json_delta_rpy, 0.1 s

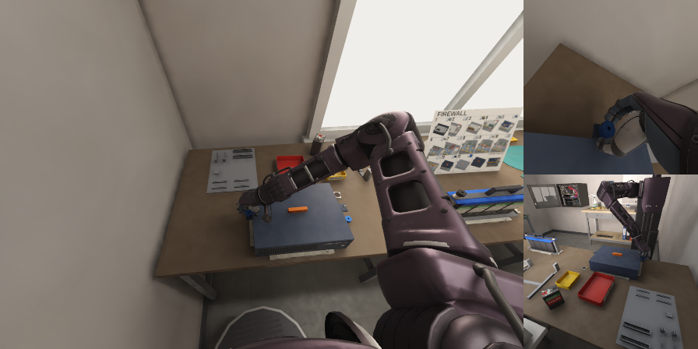R 457 -43 104, 0 0 -100, 56 83 0, 28, tips 13 19 104, 20 60 105, 5 60 105, -8 34 55, -18 33 50. Base. Head -12 48. Camera 128 -19 670, 65 -14 -74, -21 -98 0

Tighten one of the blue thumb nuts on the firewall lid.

{}
